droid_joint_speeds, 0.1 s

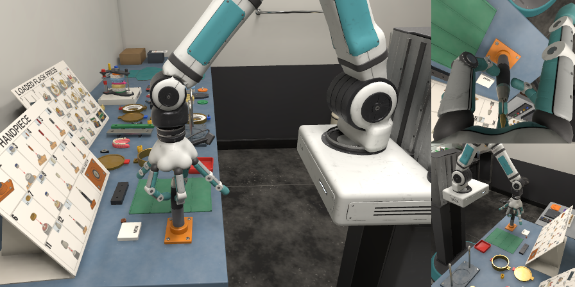R joints -9 16 124 0 41 -63, 481 67 107, 0 0 -100, 32 95 0, 30, tips 0 -23 133, 108 -35 134, 13 18 133, -14 18 133, -113 -36 129. Torso joints 695. Base. Camera 392 720 558, -1 -90 -44, -100 1 -1

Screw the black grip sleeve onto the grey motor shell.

[0.00, 0.02, -0.02, -0.02, 0.00, -1.94, 0.81, 0.000, 0.000, 0.000, 0.000, 0.000, 0.000, 0.000, 0.000, 0.000, 0.000, 0.000, 0.000, 0.000, 0.000, 0.000, 0.000, 0.000, 0.000, 0.00]
